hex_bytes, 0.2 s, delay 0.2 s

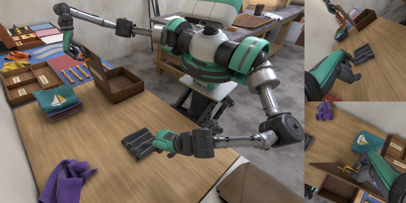R -347 371 812, 59 79 16, -63 57 -53, 0, tips 16 36 124, 16 59 125, 6 44 66, -10 42 59, -21 41 54. L 45 527 371, -10 99 11, 71 14 -69, 21, tips 15 -22 125, 15 -71 126, 6 -44 74, -10 -40 66, -21 -39 59. Base. Camera 641, 0 63 78, 100 0 0

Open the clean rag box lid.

7FC83E7EA800800800FFF8008008008008008008017FE8168007FF8108097FC80D800800800800800800C9A800800800800800800800800800800800800800800800800800800
